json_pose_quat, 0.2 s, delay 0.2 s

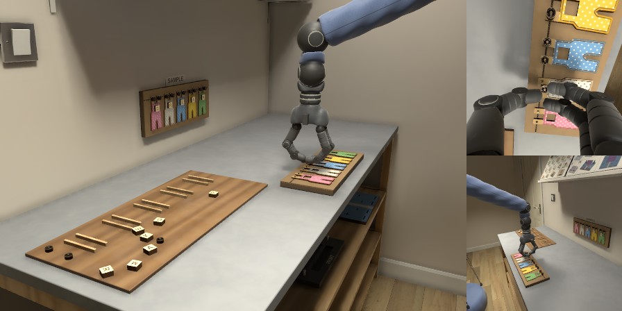R 728 -560 45, -1 0 -100, -99 -13 1, 4, tips 0 -15 159, 15 14 161, -15 9 159. Base. Camera 283 590 418, 50 -82 -28, -85 -52 1
{"arm": {"position": [0.728, -0.560, 0.045], "rotation": [0.004, 0.752, -0.659, -0.002], "gripper": 0.004, "thumb": [0.000, -0.015, 0.159], "index": [0.015, 0.014, 0.161], "middle": [-0.015, 0.009, 0.159]}, "base": [0.000, 0.000, 0.000]}

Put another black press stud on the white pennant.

{"arm": {"position": [0.729, -0.559, 0.045], "gripper": 0.000, "thumb": [0.000, -0.012, 0.158], "index": [0.015, 0.009, 0.159]}, "base": [0.000, 0.000, 0.001]}
